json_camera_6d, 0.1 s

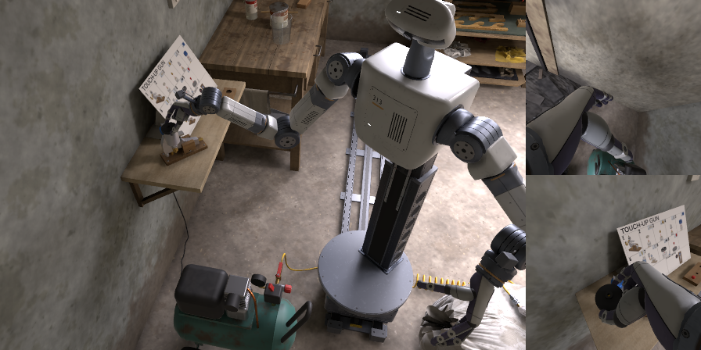R -341 -180 1515, -56 73 39, -43 -66 62, 35, tips 17 12 125, 15 79 125, 6 45 62, -10 43 56, -22 42 51. L 357 295 882, -86 26 43, -16 -95 25, 96, tips 15 12 123, 21 -106 124, 4 -106 125, -13 -107 122, -28 -104 102. Base. Camera 1215, -3 -67 -74
{"right": {"position": [-0.341, -0.180, 1.515], "rotation": [-0.705, -0.181, -0.686, -0.431, -0.659, 0.617], "gripper": 0.035, "thumb": [0.017, 0.012, 0.125], "index": [0.015, 0.079, 0.125], "middle": [0.006, 0.045, 0.062], "ring": [-0.010, 0.043, 0.056], "little": [-0.022, 0.042, 0.051]}, "left": {"position": [0.357, 0.295, 0.882], "rotation": [-0.478, -0.144, -0.866, -0.164, -0.955, 0.249], "gripper": 0.096, "thumb": [0.015, 0.012, 0.123], "index": [0.021, -0.106, 0.124], "middle": [0.004, -0.106, 0.125], "ring": [-0.013, -0.107, 0.122], "little": [-0.028, -0.104, 0.102]}, "base": [0.000, 0.000, 0.000]}

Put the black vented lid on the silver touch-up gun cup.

{"right": {"position": [-0.340, -0.175, 1.520], "rotation": [-0.705, -0.179, -0.686, -0.431, -0.659, 0.616], "gripper": 0.020, "thumb": [0.015, 0.025, 0.124], "index": [0.016, 0.067, 0.124], "middle": [0.006, 0.044, 0.063], "ring": [-0.010, 0.044, 0.056], "little": [-0.021, 0.041, 0.052]}, "left": {"position": [0.357, 0.295, 0.882], "rotation": [-0.479, -0.144, -0.866, -0.164, -0.954, 0.249], "gripper": 0.096, "thumb": [0.015, 0.012, 0.123], "index": [0.021, -0.106, 0.124], "middle": [0.004, -0.106, 0.125], "ring": [-0.013, -0.107, 0.122], "little": [-0.028, -0.104, 0.102]}, "base": [0.000, 0.000, 0.000]}
